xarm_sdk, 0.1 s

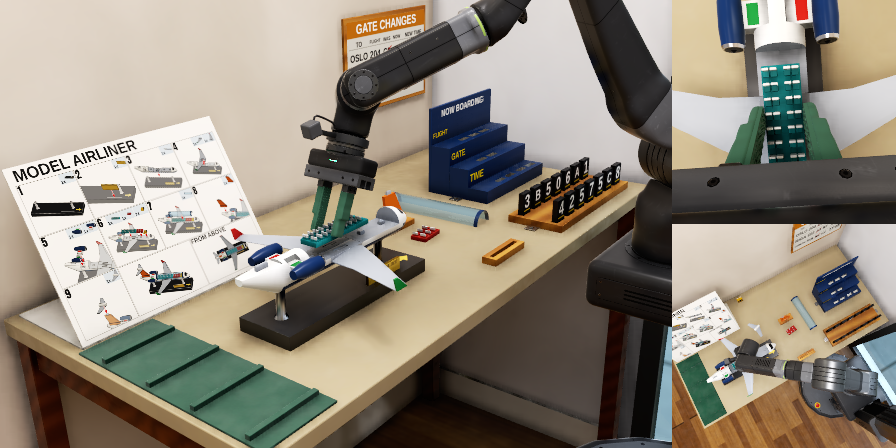R 455 498 139, -1 41 -91, 100 1 0, 33. Base. Camera -342 1382 596, 62 -70 -36, -76 -65 -4
arm.set_servo_cartesian([454.7, 498.2, 138.7, -179.9, -24.2, 90.7])
arm.set_gripper_position(255)
base.move(0.0, 0.0, 0.0)

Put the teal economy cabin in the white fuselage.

arm.set_servo_cartesian([455.2, 497.8, 132.3, -179.9, -24.2, 90.8])
arm.set_gripper_position(1)
base.move(0.0, 0.1, 0.0)
